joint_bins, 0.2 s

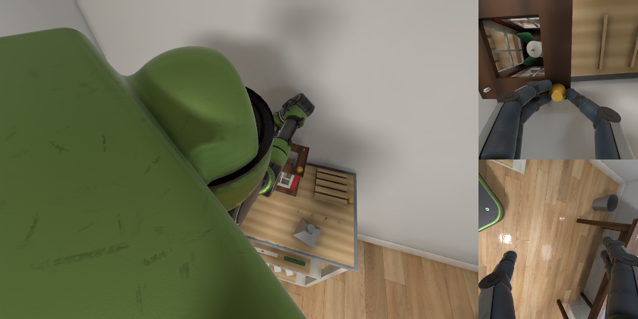R joints 21 -21 111 0 -105 0, 340 -316 110, 40 -15 -90, 85 -31 43, 126, tips 0 -75 146, 12 74 147, -12 74 147. L joints 39 29 67 -37 -96 -92, 482 620 210, 4 -3 -100, -65 75 -5, 20, tips 0 19 146, 12 -18 146, -12 -17 147. Torso joints 842. Base. Head 68 55. Camera 61 69 998, 22 54 -82, 93 -38 0

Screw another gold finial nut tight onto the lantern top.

128 128 128 128 128 128 255 128 128 128 128 128 128 128 128 128 128 132 121 130 117 148 34 128 130 128 128 130 128 128 126 127 128 128 128 128 128 128
